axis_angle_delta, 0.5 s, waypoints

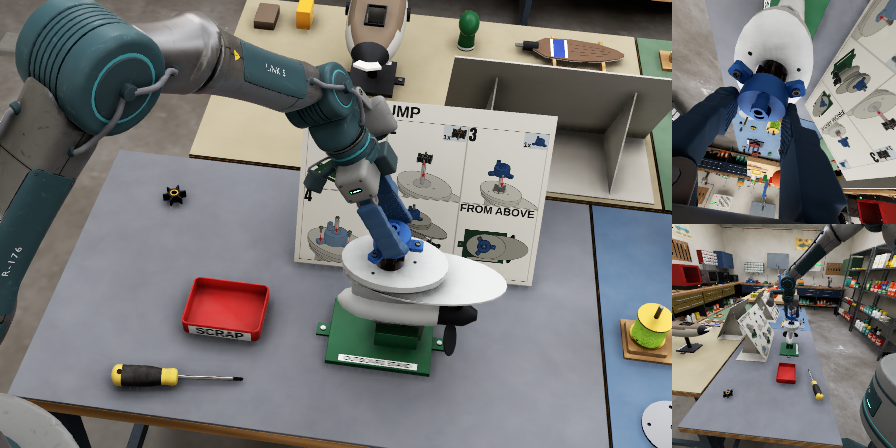R 654 -273 257, 17 -47 -87, 94 35 0, 54. Base. Camera -182 -582 1192, 61 30 -73, 47 -88 3

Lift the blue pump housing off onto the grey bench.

position: 0.5 3.9 5.7; rotation: -0.33 -0.15 0.93 5.5; gripper: 4.4
base: 0.0 0.0 0.0
